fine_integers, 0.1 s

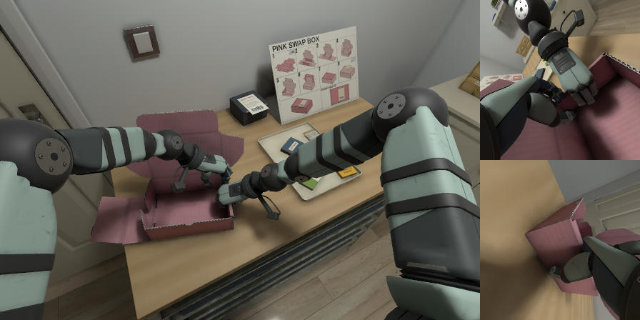R 492 -75 19, 30 8 -95, 9 99 11, 4, tips 13 27 105, 17 44 105, 4 45 103, -10 46 101. L 529 -54 86, 4 -1 -100, -3 100 -1, 28, tips 13 -19 105, 18 -59 105, 3 -61 105, -10 -60 102. Base. Head -14 49. Camera 130 -20 636, 64 -16 -75, -25 -97 0
49166,-7474,1908,1441,28323,1322,441,1261,2727,10475,1713,4395,10502,413,4461,10288,-966,4628,10117,52901,-5423,8555,-534,30991,-128,2833,1280,-1881,10452,1789,-5878,10514,296,-6070,10498,-1017,-5972,10194,0,0,0,-2500,8502

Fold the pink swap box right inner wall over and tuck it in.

49175,-7459,2012,1443,28321,1318,0,1549,4840,9682,1617,3296,10104,406,3709,9883,-955,4525,10034,52768,-5089,7264,-525,31079,77,3045,1289,-1852,10459,1765,-5889,10525,286,-6418,10626,-1015,-5977,10191,-1,-1,-1,-2486,8502
